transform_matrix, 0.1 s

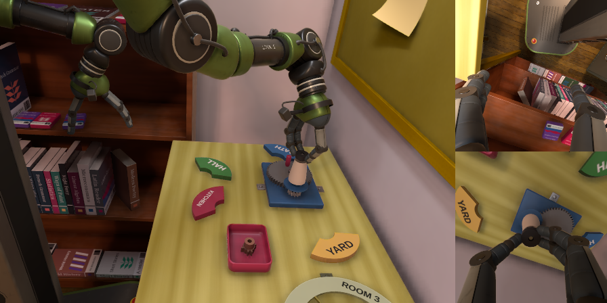R 567 -45 935, 0 1 -100, -25 97 1, 21, tips 0 -21 144, 12 17 145, -12 17 146. L 107 221 913, 10 0 -100, -100 0 -10, 126, tips 0 75 145, 12 -74 147, -12 -74 147. Camera 174 -642 1339, 28 81 -51, 96 -28 7
right matrix: -0.968 -0.252 0.004 0.567 -0.252 0.968 0.015 -0.045 -0.007 0.013 -1.000 0.935; gripper: 0.021; thumb: 0.000 -0.021 0.144; index: 0.012 0.017 0.145; middle: -0.012 0.017 0.146
left matrix: -0.001 -0.995 0.096 0.107 -1.000 0.001 -0.001 0.221 0.001 -0.096 -0.995 0.913; gripper: 0.126; thumb: 0.000 0.075 0.145; index: 0.012 -0.074 0.147; middle: -0.012 -0.074 0.147

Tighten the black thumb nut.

right matrix: -0.916 0.401 0.002 0.566 0.401 0.916 0.003 -0.046 -0.001 0.004 -1.000 0.937; gripper: 0.006; thumb: 0.000 0.000 0.136; index: 0.012 0.004 0.140; middle: -0.012 0.002 0.139
left matrix: 0.000 -0.995 0.096 0.107 -1.000 0.000 -0.002 0.221 0.002 -0.096 -0.995 0.913
